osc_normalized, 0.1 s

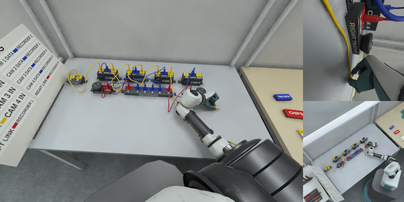R 286 -573 794, -62 -52 -58, 64 -77 1, 0, tips 15 36 124, 18 57 126, 7 44 65, -10 41 58, -21 40 53. Base. Head -29 50. Camera 87 -41 1402, 52 -31 -80, -48 -88 3

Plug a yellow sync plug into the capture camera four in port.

[0.002, 0.000, 0.018, 0.000, 0.000, 0.000, 0.99, 0.000, 0.000, 0.000, 0.000, 0.000, 0.000, 0.000, 0.000, 0.000, 0.000, 0.000, 0.000, 0.000, 0.000, 0.000, 0.000, 0.000, 0.000, 0.000, 0.000]
